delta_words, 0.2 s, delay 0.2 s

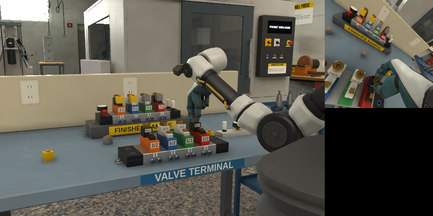R 114 210 1000, 0 100 0, -20 0 98, 18, tips 15 31 123, 23 64 125, 6 64 125, -10 40 61, -21 40 55. Base. Camera 323, 0 17 99, 100 0 0

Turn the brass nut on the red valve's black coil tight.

R right 2 up 1 ccw 28 close 16t501515495i499491497m500492497r500501496l500500497 B500500500
